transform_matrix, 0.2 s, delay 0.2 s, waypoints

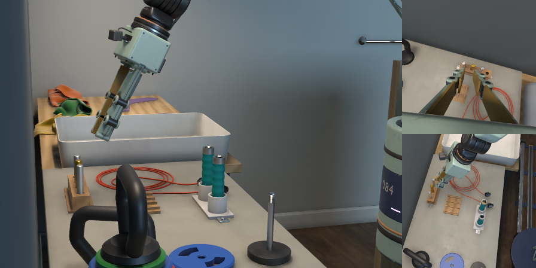R 841 -120 184, 45 6 -89, 14 -99 0, 29. Camera 999 1249 494, -27 -94 -23, -96 27 2
matrix: 0.882 0.137 0.450 0.841 0.123 -0.991 0.060 -0.120 0.454 0.002 -0.891 0.184; gripper: 0.029

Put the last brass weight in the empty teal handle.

matrix: 0.882 0.003 0.471 0.892 0.004 -1.000 -0.002 -0.129 0.471 0.004 -0.882 0.159
